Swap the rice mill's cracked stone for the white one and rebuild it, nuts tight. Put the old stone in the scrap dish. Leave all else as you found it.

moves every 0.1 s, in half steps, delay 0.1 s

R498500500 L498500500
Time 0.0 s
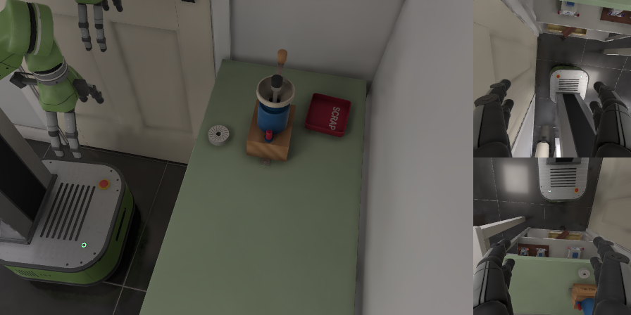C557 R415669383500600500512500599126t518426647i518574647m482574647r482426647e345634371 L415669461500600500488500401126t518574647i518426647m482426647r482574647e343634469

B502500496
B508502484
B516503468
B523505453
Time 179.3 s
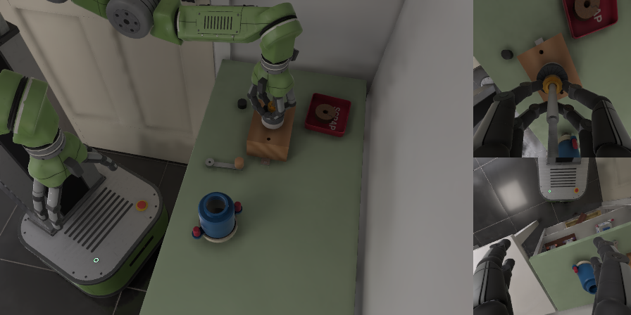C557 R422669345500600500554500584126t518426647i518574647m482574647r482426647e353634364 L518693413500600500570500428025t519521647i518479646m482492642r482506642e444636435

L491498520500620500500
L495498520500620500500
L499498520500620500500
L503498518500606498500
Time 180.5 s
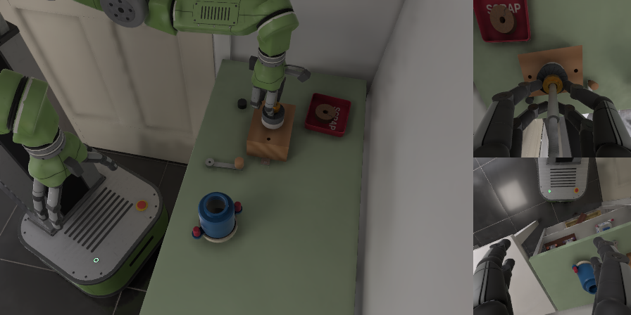C557 R422669345500600500554500584126t518426647i518574647m482574647r482426647e353635364 L516693417500600500472500404031t518524647i518477647m482490642r482509642e442631438

L499500482500382500500t500503499i500497500m500488503r500514503
L503498482500380500500t500501499m500489503r500512503
L507498482500380500500t500499500m500493502r500508502
L511498486500380500500
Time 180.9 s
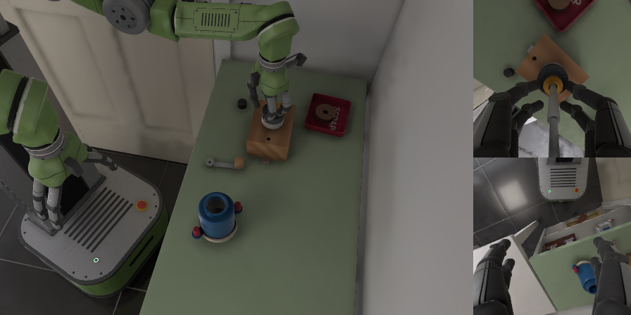C557 R423669345500600500554500584126t518426647i518574647m482574647r482426647e353634364 L517693414500600500556501417038t518527646i518473646m482478645r482522645e443634436

L512498491500380500500m500498501r500503501
L514498495500380500500
L516498497500380498500m500499500
L516498501500382498500m500499500
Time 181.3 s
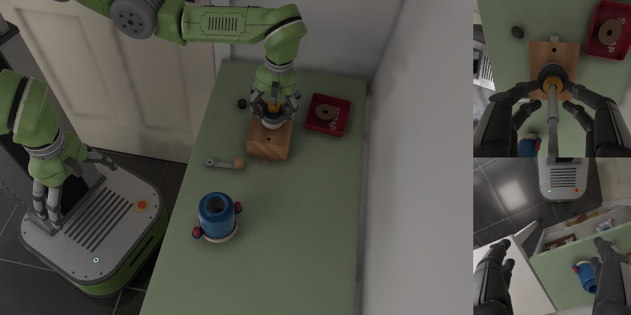C557 R423669345500600500554500584126t518426647i518574647m482574647r482426647e353635364 L520693412499600500600501492037t518526646i518473647m482475647r482526646e447636435

L516498507500382500500
L514498511500380500500
L511498513500380500500
L507498514500382500500
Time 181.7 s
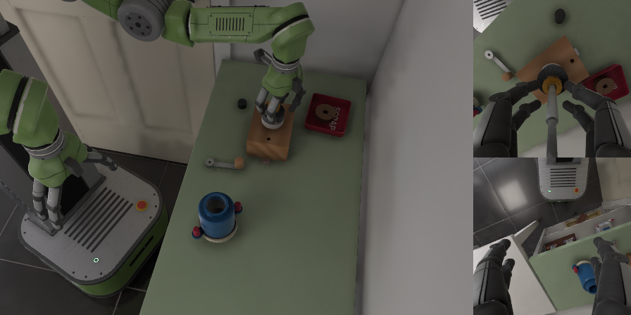C557 R423669345500600500554500584126t518426647i518574647m482574647r482426647e353634364 L524693413499600500569500573037t518526646i518473647m482474646r482526646e450637434

L505498518500382500500
L501498518500380498500
L495498518500380498500
L491498518500380500500
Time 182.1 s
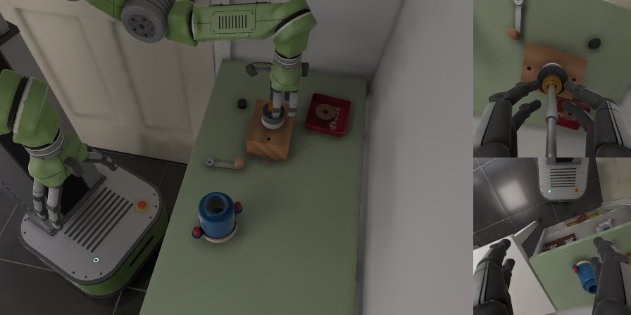C557 R423669345500600500554500584126t518426647i518574647m482574647r482426647e353634364 L525693417500600500487500599037t518526646i518473647m482474646r482526646e451639436

L489498516500382500500
L487498513500382500500
L483500511500380500500
L482498507500380500500
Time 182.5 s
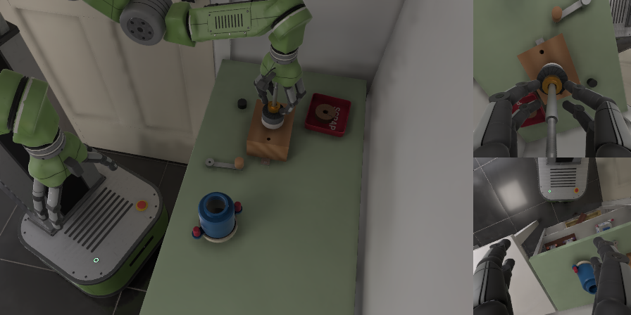C557 R423669345500600500554500584126t518426647i518574647m482574647r482426647e353634364 L523693420500600500415500552037t518526646i518473647m482474646r482526646e449643437

L480498503500380500500
L480498501500394500500
L484498499500418500500
L490498498500446500500t500495500i500505500m500505500r500495500
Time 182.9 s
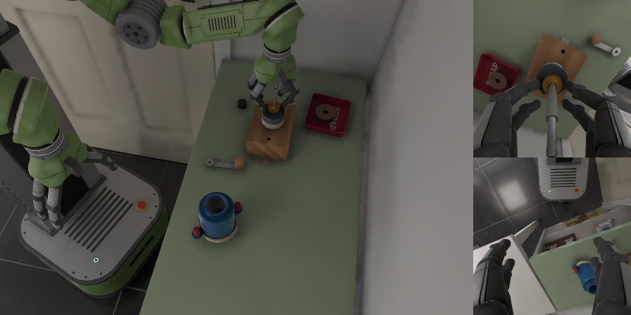C557 R423669345500600500554500584126t518426647i518574647m482574647r482426647e353634364 L519693421500600500404500474037t518526646i518473647m482474646r482526646e446646438

L496498498500474500500t500489500i500511500m500511500r500489500
Lt500489500i500512500m500512500r500489500
L498498500t500499500m500508500r500492500
L498500500500500500500t500496497i500506497m500502498r500498498
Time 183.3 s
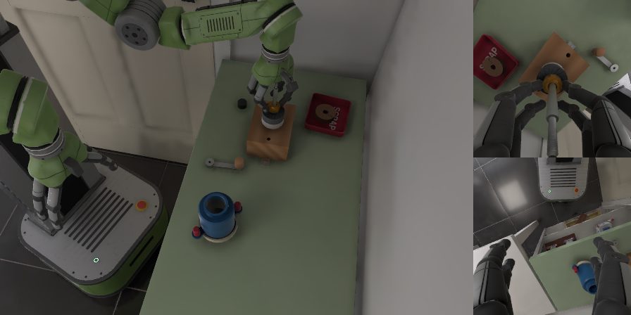C557 R422669345500600500554500584126t518426647i518574647m482574647r482426647e353634364 L519693420500600500410500457026t518521648i518479648m482484647r482516646e445647438

Lt500492496i500511494m500505496r500495496
Lt500488495i500515493m500508495r500492495
Lt500489496i500514495m500507497r500493497
L498496500500504500500t500488496i500515495m500505498r500495498
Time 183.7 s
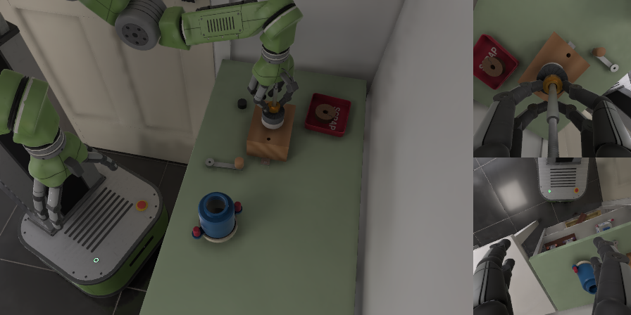C557 R423669345500600500554500584126t518426647i518574647m482574647r482426647e353634364 L519693420500600500410500457025t518521646i518479646m482491642r482509642e445647438

L502496502500526500500m500502500r500497500
L506498502500552500500t500489497
L510498502500582500500
L514498501500606500500
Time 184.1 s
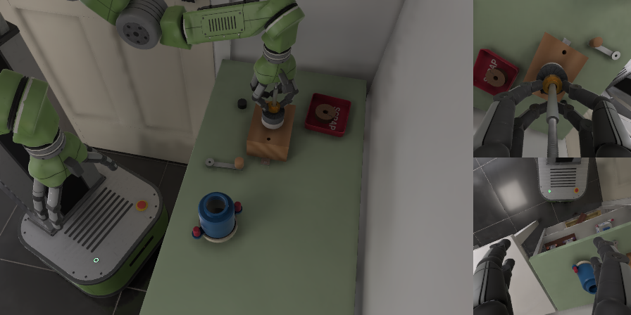C557 R423669345500600500554500584126t518426647i518574647m482574647r482426647e353634364 L520693421500600500401500483025t518520646i518479646m482493642r482507642e446646438

L516498497500618500500
L514498493498620500500
L511498488498620500500
L509498486500620498500
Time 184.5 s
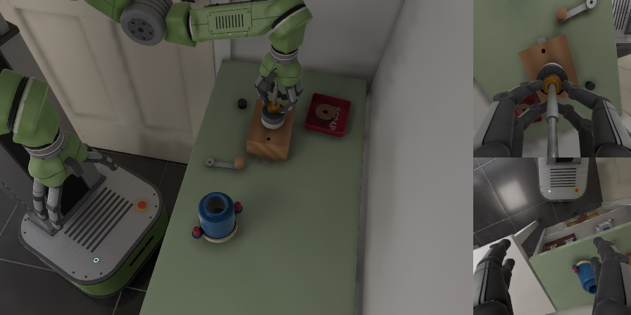C557 R423669345500600500554500584126t518426647i518574647m482574647r482426647e353634364 L524693420500600500423500564025t518520646i518479646m482493642r482507642e449643437

L505498484500620498500
L501498482500620500500
L497498482500620500500
L493498482500620500500
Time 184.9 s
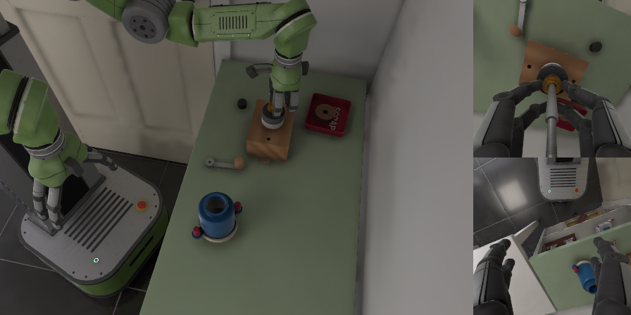C557 R423669345500600500554500584126t518426647i518574647m482574647r482426647e353634364 L525693416500600500502500600025t518520646i518479646m482493642r482507642e451640436

L489498483500620500500
L485498485500620500500
L482498489500620500500
L480498491500620500500
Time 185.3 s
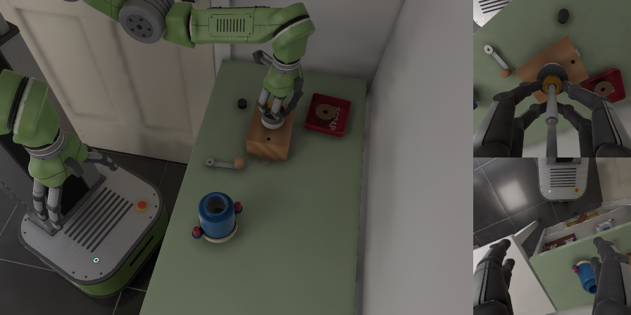C557 R423669344500600500554500584126t518426647i518574647m482574647r482426647e353634364 L524693412500600500579500561025t518520647i518479646m482493642r482507642e450638434

L478498497500620500500
L478498501500620500500
L478498505500620500500
L480498509500620500500
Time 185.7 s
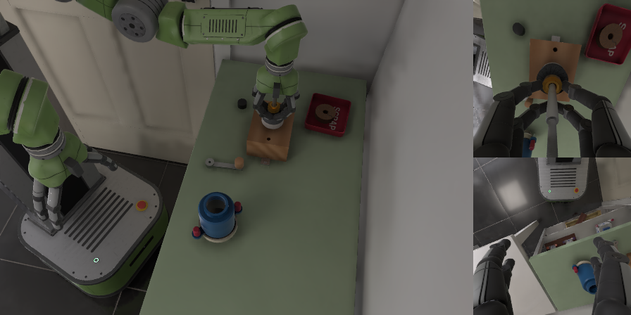C557 R423669344500600500554500584126t518426647i518574647m482574647r482426647e353634364 L520693412500600500597500477025t518520647i518479646m482493642r482507642e447638434

L483498513500620500500
L485498515500620500500
L489498520500620500500
L493498520500620500500
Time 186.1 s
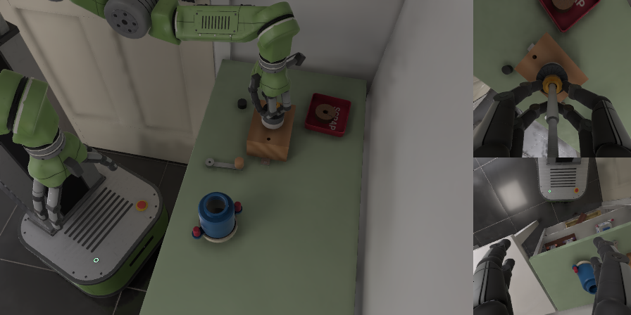C557 R422669345500600500554500584126t518426647i518574647m482574647r482426647e353634364 L517694414500600500542500409025t518520647i518479646m482493642r482507642e443637436

L497498520500620500500
L501498520500616500500
L503498516500596500500
L504498510500568500500t500491497i500511496
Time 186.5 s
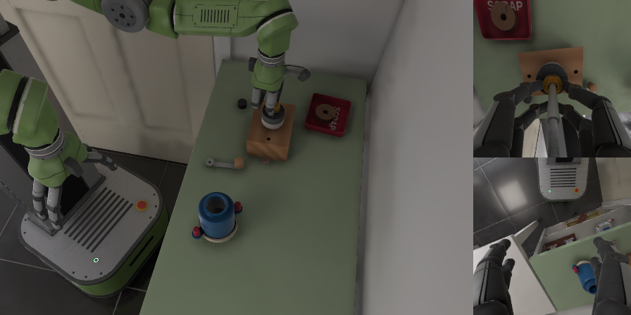C557 R422669345500600500554500584126t518426647i518574647m482574647r482426647e353634364 L517694418500600500459500409025t518521647i518479646m482493642r482507642e442634438

L502498506500536498500t500497499i500504499m500501500r500499500
L498498502500506498500t500501500i500499500m500499500r500501500
L496498498502474500500t500501500i500499500m500498500r500502500
L494498492502448500500t500501500i500498500m500498500r500502500
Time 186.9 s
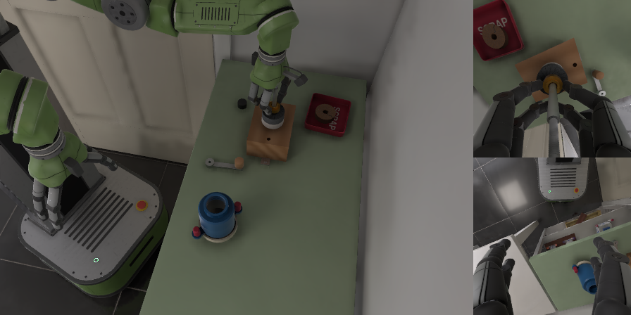C557 R423669345500600500554500584126t518426647i518574647m482574647r482426647e353634364 L517694419500600500442500419028t518522647i518478647m482492643r482507643e442633438

L495498488500418500500t500502500i500498500m500497500r500503500
L495500484500394500500t500505499i500494499m500491501r500509501
L497498482500382500500i500496500m500488503r500513503
L501498482500380500500t500502500i500498500m500488503r500513503
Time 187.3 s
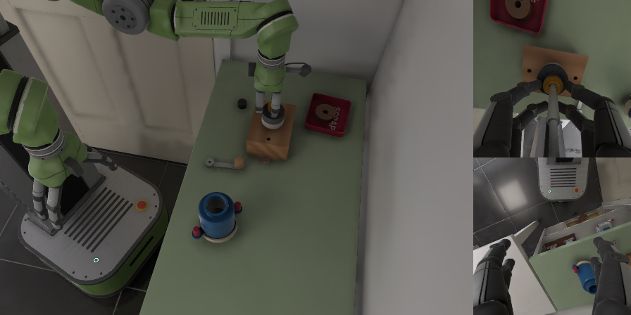C557 R423669345500600500554500584126t518426647i518574647m482574647r482426647e353634364 L516694416500600500504501400036t518526647i518474646m482486643r482513643e442635437

L505498482500380500500t500499500m500491502r500509502
L509500486500380500500i500501500m500495501r500506501
L513498489500380498500m500497501r500503501
L514498491500380498500m500498501r500502501
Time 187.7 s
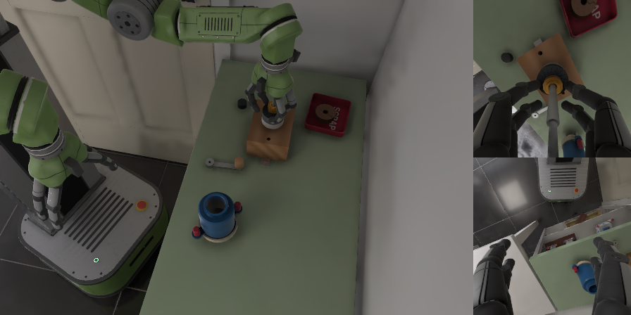C557 R423669345500600500554500584126t518426647i518574647m482574647r482426647e353634364 L518694413499600500580501440037t518526646i518474646m482476646r482524646e445637435

L514498497500380500500
L516498501500382500500
L516498503500380500500
L514498507500380500500
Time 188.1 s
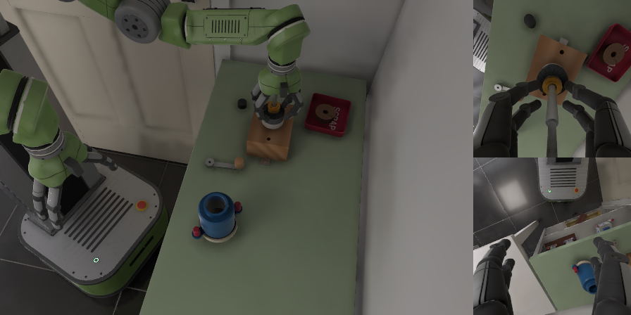C557 R423669345500600500554500584126t518426647i518574647m482574647r482426647e353634364 L522694412500600500597500525037t518526646i518474646m482474647r482526647e448639434

L512498511500382500500
L509498514500382500500
L507498516500380498500
L503498518500380498500
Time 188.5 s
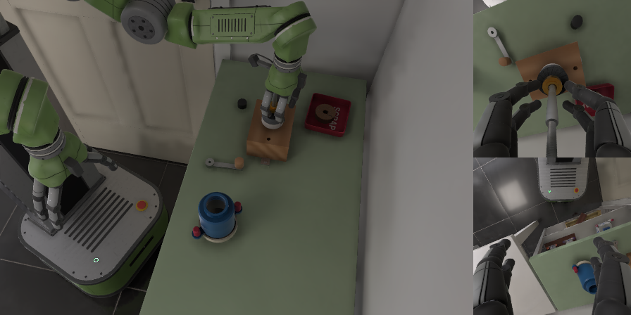C557 R423669345500600500554500584126t518426647i518574647m482574647r482426647e353634364 L525694414500600500542500591037t518526646i518474646m482474647r482526647e451640435

L499498520500380500500
L495498518500380500500
L489498516500380500500
L487498515500382500500
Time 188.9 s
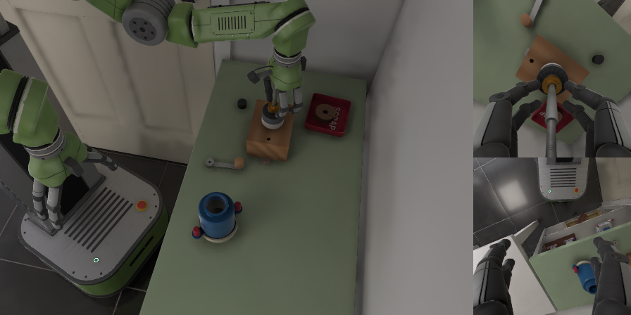C557 R423669345500600500554500584126t518426647i518574647m482574647r482426647e353634364 L525694418500600500455500589037t518526646i518474646m482474647r482526647e451642436

L483498513500382500500
L482498509500380500500
L480498505500380500500
L480498501500384500500
